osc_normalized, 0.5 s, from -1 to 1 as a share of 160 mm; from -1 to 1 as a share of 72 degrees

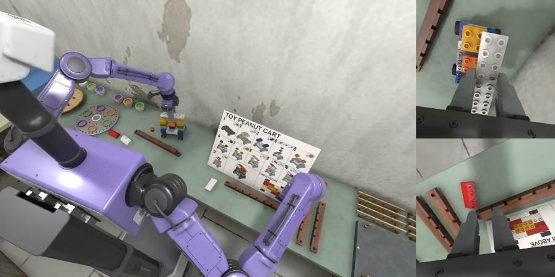R 251 -614 133, 1 1 -100, 34 94 2, 23. L 551 18 132, 0 0 -100, 98 21 0, 31. Base. Camera -83 -431 896, 57 22 -79, 35 -94 0

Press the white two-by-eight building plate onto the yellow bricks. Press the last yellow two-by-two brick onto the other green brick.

[-0.025, -0.067, -0.113, 0.001, -0.003, -0.035, 0.52, 0.000, 0.000, 0.000, 0.000, 0.000, 0.000, 0.56, 0.000, 0.000, 0.000]
